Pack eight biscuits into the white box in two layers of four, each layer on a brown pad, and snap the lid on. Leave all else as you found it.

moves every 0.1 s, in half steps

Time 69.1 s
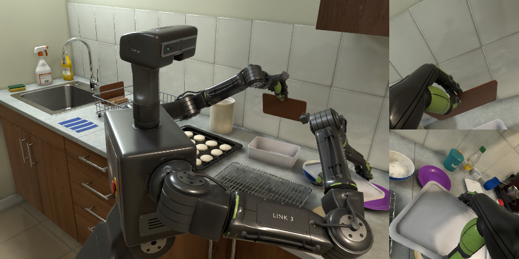C524 R609624453502600500595499531096t517474615i521620615m504620618r488619615l472612597e575610377 L591597563549584525459547422000t515461624i524448625m506448625r490457556l478458551e495609555

L491580513
L489588514
L489584514e468532506
L492568511
L494548507500500502500
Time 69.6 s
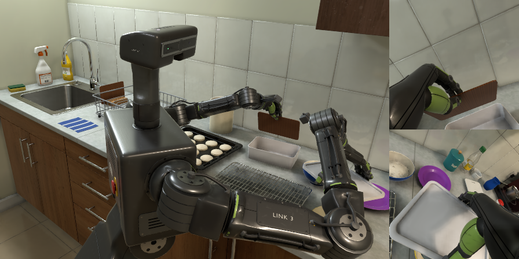C524 R609623453502600500595499531096t517474615i521620615m504620618r488619615l472612597e575610377 L589619567549583525460547422000t515461624i524448625m506448625r490457556l478458551e486618557

L498524502
L498506500
hold
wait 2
Rt496503501i501490504
L498494498
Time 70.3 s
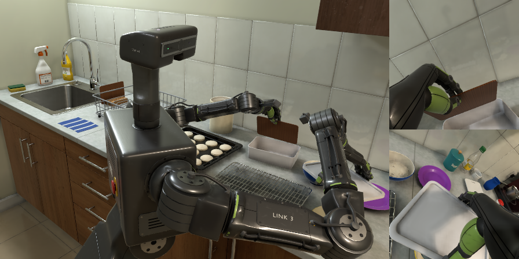C524 R609624453502600500595499531096t516474615i521620615m504620618r488619615l472612597e575610377 L589623568548584525459547422000t515461624i524448625m506448625r490457556l478458551e485620557

hold
hold
hold
L498506479505496495500
L497516463508494489500
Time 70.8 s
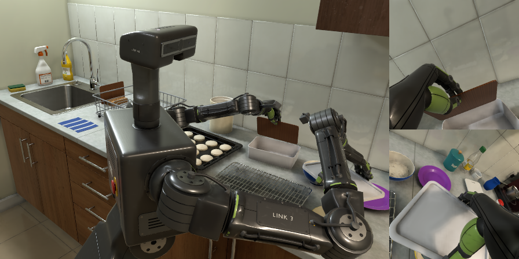C524 R609623453502600500595499531096t516474615i522619615m504620618r488619615l472612597e575610377 L589624565550582528462549422000t515461624i524448625m506448625r490457556l478458551e485620556

L500534469508496491500
L500546490t502487496i498506498
L502552500
L501548504e495514497
L500536502e494508499
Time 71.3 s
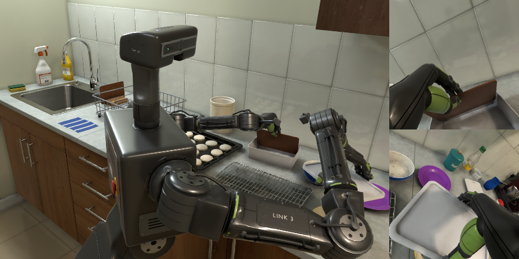C524 R609624453501600500595499531096t516474615i522619615m504620618r488619615l472612597e575610377 L590636564551580530464552423000t515461624i524448626m506448625r490457556l478458551e484627554

L500522502
L500512500
L498508498
hold
hold
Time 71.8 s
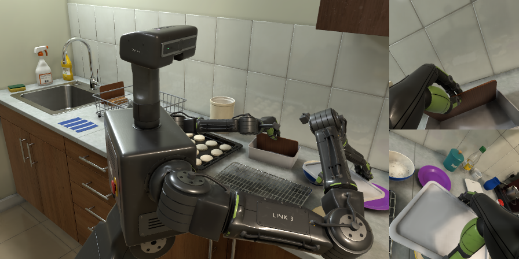C524 R609624453502600500595499531096t516474615i522619615m504620618r488619615l472612597e575610377 L590639564552580530464552423000t515461624i524448626m506448625r490457556l478458551e483628554

hold
Lt501493498i499504499m500503499
Lt500501500i500501500m500501500
Lt500502500i500498500m500498500
L498498500t500504500i500496500m500496500
Lt500509499i500487499m500488499r500501502l500501501
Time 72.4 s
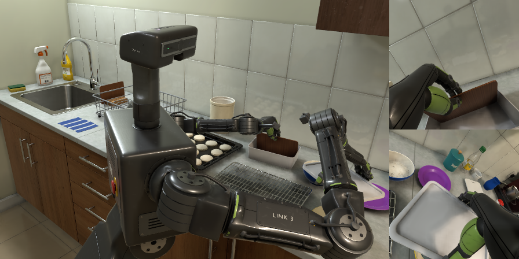C524 R609624453501600500595499531096t516474615i522619615m504620618r488619615l472612597e575610377 L590639564552580530464552423005t515465624i524445626m506444626r490458556l478458551e483628554

Lt500514500i500484500m500485500r500503503l501503503
Lt500510500r500502506l501502505
Lt500505500i500494500r500501504l500501503
Lr500500503l500500502
Lr500500502l500500502
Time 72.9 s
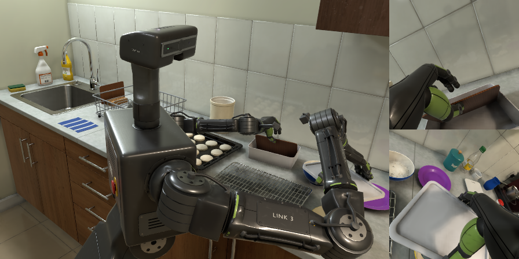C524 R609624453502600500595499531096t516474615i522619615m504620618r488619615l472612597e575610377 L590639564552580530464552423030t515476624i524430625m506431626r490460562l478461556e483628554

L499500496r500500502
L497504495498500502500r500500502
L496510491493500505500r500500502l501500502
L492516488491500506500r500500502
L491518484491500506500
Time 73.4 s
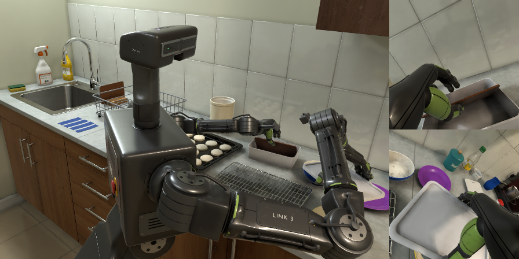C524 R609624453502600500595499531096t516474615i522619615m504620618r488619615l472612597e575610377 L589643562549583526463547420030t515476624i524430625m506430626r490460565l479461559e483629554

L488512481491500504500l500500501
L486506479493500503500
L486500477493500503500
L486486477495500503500
L490466480495500503500
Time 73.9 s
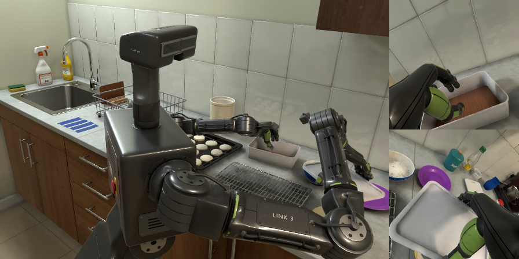C524 R609624453502600500595499531096t516474615i522619615m504620618r488619615l472612597e575610377 L586643557546586521461541417030t515476624i524430625m506430626r490460566l479461559e483629553

L492450488
L497442493e513476507
L498452498
Rt497503501i499490504r500494502 L498476500
L498492500
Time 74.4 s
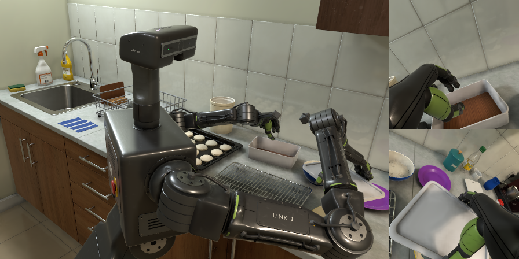C524 R609624453501600500595499531096t516474615i521619615m504620618r488619615l472612597e575610377 L585633556546587520461540417030t515476624i524430625m506430626r490460566l479461559e485625555

hold
hold
L498498498t500501501i499498501m500501499
Lt499508502i498490502m499509494
Lt500521502i496477502m499522478
Lt500530499i495470498m500523462
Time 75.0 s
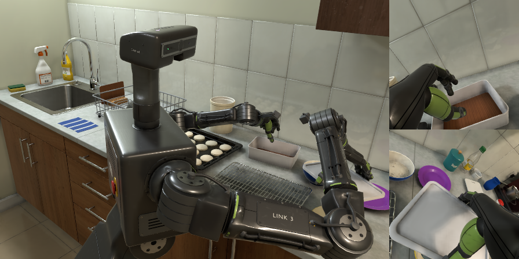C524 R609624453502600500595499531096t516474615i521619615m504620618r488619614l472612597e575610377 L585633556546587520461540417045t515490627i522413628m506448610r490460566l479461559e485625555

Lt501527497i496476496m499514463
Lm501505476
Lt500507498i496495498m501501489
Lm501501494
Lm500500496
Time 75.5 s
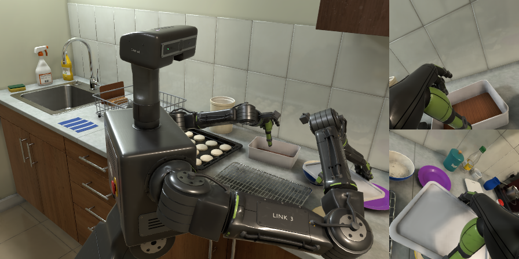C524 R609624453502600500595499531096t516474615i521619615m504620618r488619614l472612597e575610377 L585633556546587520461540417071t515512623i515395624m506457576r490460566l479461559e485625555

hold
hold
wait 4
L482500509505514503500t500494502i500512502
L465504519511530506500t500489502i500518498
L456506526511536508500t500489501i500516496
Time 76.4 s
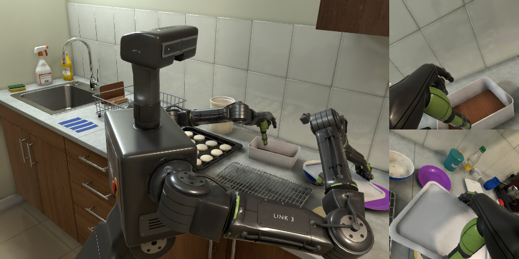C524 R609624453501600500595499531096t516474615i521619615m504620618r488619614l472612597e575610377 L581634558545587518448542425055t515504625i515410624m506457575r490460566l479461559e478623558

L454506525510536510500t500489499i500509493
L456504524513534509500t500491495i500504493
L459504522513534509500t500490490
L460506524511534508500t500494498i500503498m500500499
L460504524511534508500t500503503i500500499
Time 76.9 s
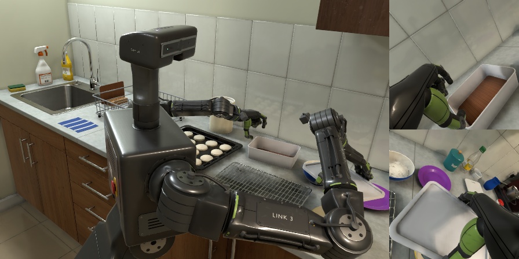C524 R609624453501600500595499531096t516474615i521619615m504620618r488619614l472612597e575610377 L570636565543589514424544451038t515490619i515418616m506457574r490460566l479461559e457615563

L458504524511536508500t500500498
L458504524513536509500t500497496i500501500
L458504524513534509500t499491496i500506500m500500498r500499498l500500499
L461504523513534509500t499499498i500501500m500500501r500500501l501500500
Rt496503501i501491504r501495502 L460504524513534509500t500498500i500503499m501500500r500500499l500500499
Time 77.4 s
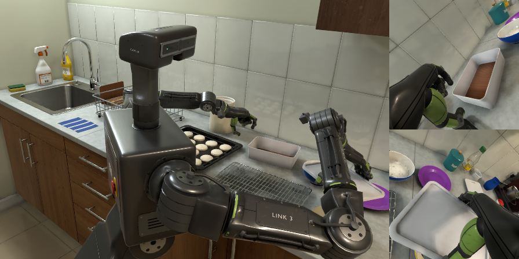C524 R609623453502600500595499531096t516474615i521619615m504620618r488619614l472612597e575610377 L559639572538592511410540484034t515487617i515420615m506457573r490460565l479461559e443604564

L460504524513534509500t501495500i501505499m500500497r500500497l500500498
L458504524513534509500t500502498i500497500m500500501r500500501l500500501
L461506523513534509500t500504497r500500502
L461508521512534511500
L461508521512534511500
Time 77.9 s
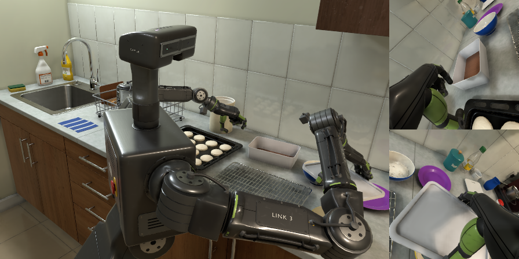C524 R609624453502600500595499531096t516474615i522620615m504620617r489620614l472612597e575610377 L548641579533594510407531518037t515489614i515417615m506457575r490460566l479461560e437600563

L461508521513536509500
L461512521513536509500
L463512519512536511500
L463514519512536511500
L463516519513536509500
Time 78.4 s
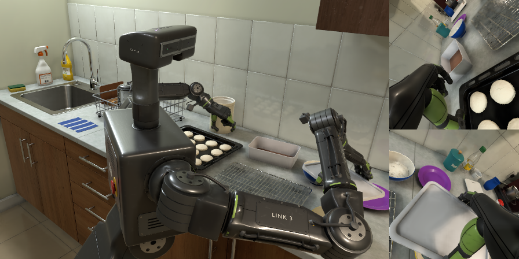C524 R609624453502600500595499531096t516474615i522620615m504620617r489620614l472612597e575610377 L539645584529595510415521548037t515490614i515417615m506457575r490460566l479461560e437600563

L463518519513536509500
L463516519512534511500
Rt498503501i499491504 L463516519512534511500
L463518519512534511500
L466518517513534509500
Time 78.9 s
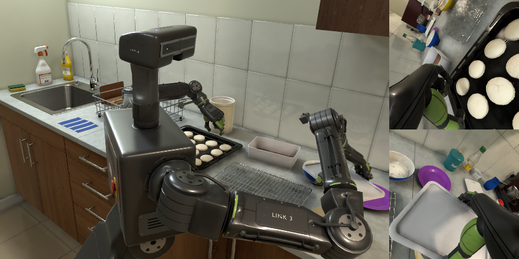C524 R609624453502600500595499531096t516474615i521620615m504620617r489620614l472612597e575610377 L528651591524596512436506577037t515490614i515417615m506457575r490460566l479461560e442603564

L473512513511526508500
L482506507507516506500
L489500502504508503500
L496498499
L498498498
hold
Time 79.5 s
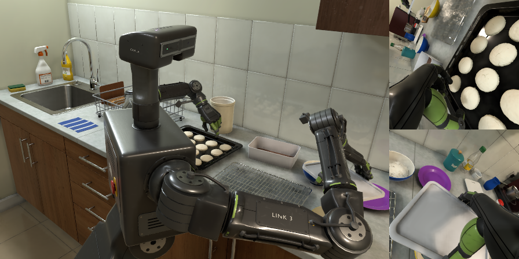C524 R609624453502600500595499531096t517474615i521620615m504620617r489620614l472612597e575610377 L525653593522597514445501584037t515490614i515417615m506457575r490460566l479461560e444605564

L498498498500500500500
L498502498500504500500
L496510497500512500500
L496520499500520500500
L496528501502524502500e531512500
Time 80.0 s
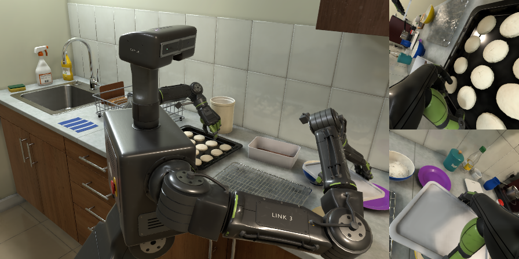C524 R609623453502600500595499531096t517474615i521620615m504620617r489620614l472612597e575610377 L524656593524597511455501589037t515490614i515417615m506457575r490460566l479461560e447607564

L496536499502518502500
L496538499
L496534497500502500500
L496522497
L498514498
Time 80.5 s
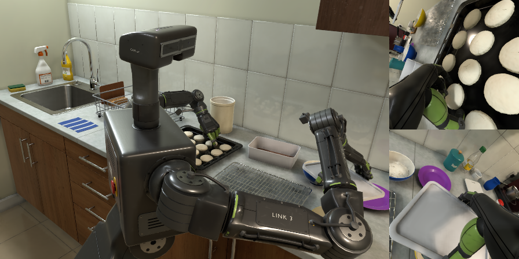C524 R609623453502600500595499531096t517474615i521620615m504620617r489620614l472612597e575610377 L524665593524597510460501592037t515490614i515417615m506457575r490460566l479461560e451609564

L498508498
hold
hold
hold
Rt497503501i501491504r500494503 Li500499501
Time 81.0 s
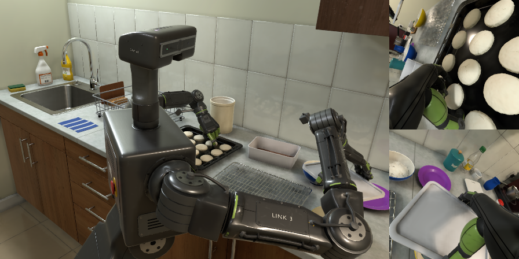C524 R609624453502600500595499531096t517474615i521620615m504620617r488620614l472612597e575610377 L524665593524597510460501592038t515490614i515417614m506457575r490460566l479461560e451610564

L500508498
L500510498
L500514498i500499501
L500516498
Rt496503501r500493503 L498518498
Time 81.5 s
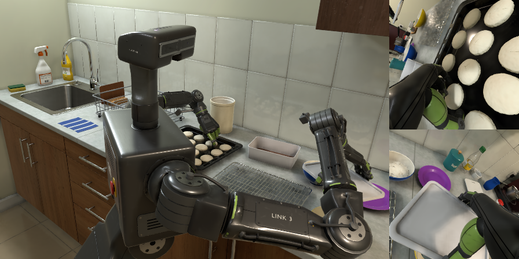C524 R609623453502600500595498531096t517474615i522620615m504620617r488620615l472612597e575610377 L524665593525596510460501592037t514490613i515417614m506457575r490460566l479461560e451610564

Lt501500501
L500518498
Li501498502
hold
Lt501496496i501504494
Lt501494494
Li501505494
Lt502496497i501505498
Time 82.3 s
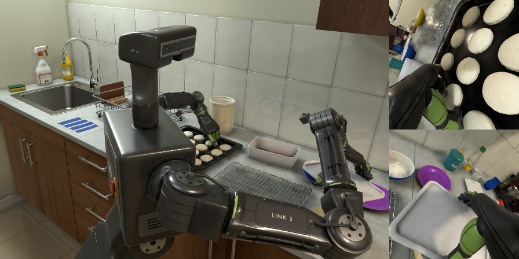C524 R609624453501600500595499531096t516474615i522620615m504620617r488619615l472612597e575610377 L524667594524597510460501592031t515485608i516421608m506457575r490460566l479461560e452610564

Lt501500500i500502500
Lt501498500i500504500m500500498r500500499l500500499
Lt501497500i501504500m500500497r500500497l501500497
Lt501496500m500500497
Lm500500497r500500497l501500497
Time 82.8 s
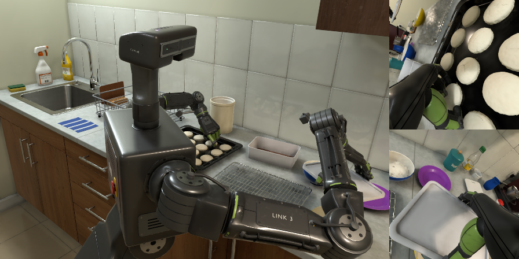C524 R609623453502600500595499531096t516474615i522620615m504620617r488619615l472612597e575610377 L524667593524597510460501592030t515484607i516422607m506457572r490460564l479461557e451610564

L496502497i500505500m500500497r500500497l500500498
L496498497
L496496499t501495499m500500497r500500497l500500498
L496496499
L496494497i501505499m500500497r500500497l501499498
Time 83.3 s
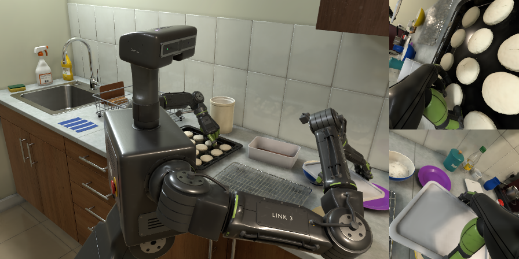C524 R609624453502600500595499531096t516474615i522620615m504620617r488619615l472612597e575610377 L524667594524597510460501592029t515484607i516422608m506457568r490460560l479461554e451610564

Ri499490504r501493503 L499490496
L499484496i501506498m500500497r500499498l500499498
L500476498
L505452495
L516430491500496498500m500499499r499499499l500499499
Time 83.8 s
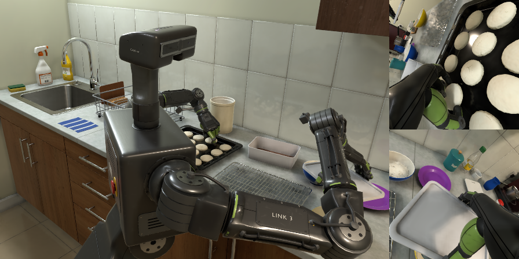C524 R609623453502600500595499531096t516474615i521620615m504620618r488619615l472612597e575610377 L524661593523597510460500592029t516484607i516422608m506457564r491459557l479460552e450609564

L545434481501488496500
L576452469501482494500
L596466462502480492500m500499499r500498499
L600472461504478491500
L600478459504476491500e541506498
